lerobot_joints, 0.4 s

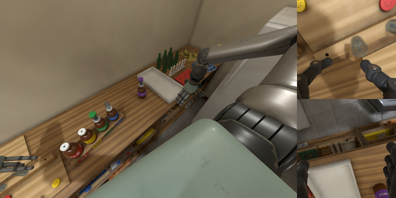R joints -13 110 -14 117 -57 5 29, 360 -502 1097, 0 -1 -100, 0 100 -1, 126, tips 0 -75 145, 23 74 147, 0 74 147, -23 74 147. L joints 95 61 -124 72 -62 11 -6, 521 538 1019, 0 -1 -100, 33 94 -1, 47, tips 0 33 145, 23 -101 130, 0 -32 147, -23 -102 129. Torso joints 941. Base. Camera 118 -39 1660, 52 -32 -79, -52 -85 0
{"right_j1.pos": -13.4, "right_j2.pos": 110.2, "right_j3.pos": -13.7, "right_j4.pos": 117.0, "right_j5.pos": -57.0, "right_j6.pos": 5.1, "right_j7.pos": 28.6, "right_grip.pos": 100, "right_thumb_x.pos": 0.0, "right_thumb_y.pos": -75.3, "right_thumb_z.pos": 145.1, "right_index_x.pos": 23.0, "right_index_y.pos": 73.6, "right_index_z.pos": 146.7, "right_middle_x.pos": 0.0, "right_middle_y.pos": 73.6, "right_middle_z.pos": 146.7, "right_ring_x.pos": -23.0, "right_ring_y.pos": 73.6, "right_ring_z.pos": 146.7, "left_j1.pos": 94.9, "left_j2.pos": 61.1, "left_j3.pos": -124.4, "left_j4.pos": 72.5, "left_j5.pos": -61.6, "left_j6.pos": 11.4, "left_j7.pos": -5.8, "left_grip.pos": 38, "left_thumb_x.pos": 0.0, "left_thumb_y.pos": 33.1, "left_thumb_z.pos": 144.8, "left_index_x.pos": 23.0, "left_index_y.pos": -101.3, "left_index_z.pos": 130.5, "left_middle_x.pos": 0.0, "left_middle_y.pos": -32.0, "left_middle_z.pos": 146.8, "left_ring_x.pos": -23.0, "left_ring_y.pos": -102.4, "left_ring_z.pos": 129.2, "t1.pos": 940.8, "forward.pos": 0.0, "left.pos": 0.0, "turn_left.pos": 0.0}

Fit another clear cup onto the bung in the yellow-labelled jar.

{"right_j1.pos": -13.5, "right_j2.pos": 110.1, "right_j3.pos": -13.7, "right_j4.pos": 116.9, "right_j5.pos": -56.9, "right_j6.pos": 5.0, "right_j7.pos": 28.6, "right_grip.pos": 100, "right_thumb_x.pos": 0.0, "right_thumb_y.pos": -75.3, "right_thumb_z.pos": 145.1, "right_index_x.pos": 23.0, "right_index_y.pos": 73.6, "right_index_z.pos": 146.8, "right_middle_x.pos": 0.0, "right_middle_y.pos": 73.6, "right_middle_z.pos": 146.8, "right_ring_x.pos": -23.0, "right_ring_y.pos": 73.6, "right_ring_z.pos": 146.8, "left_j1.pos": 90.3, "left_j2.pos": 61.2, "left_j3.pos": -122.7, "left_j4.pos": 66.4, "left_j5.pos": -59.7, "left_j6.pos": 12.8, "left_j7.pos": -10.6, "left_grip.pos": 38, "left_thumb_x.pos": 0.0, "left_thumb_y.pos": 34.0, "left_thumb_z.pos": 144.8, "left_index_x.pos": 23.0, "left_index_y.pos": -102.4, "left_index_z.pos": 129.7, "left_middle_x.pos": 0.0, "left_middle_y.pos": -32.6, "left_middle_z.pos": 146.7, "left_ring_x.pos": -23.0, "left_ring_y.pos": -102.1, "left_ring_z.pos": 129.1, "t1.pos": 941.6, "forward.pos": 0.0, "left.pos": -0.1, "turn_left.pos": 0.0}
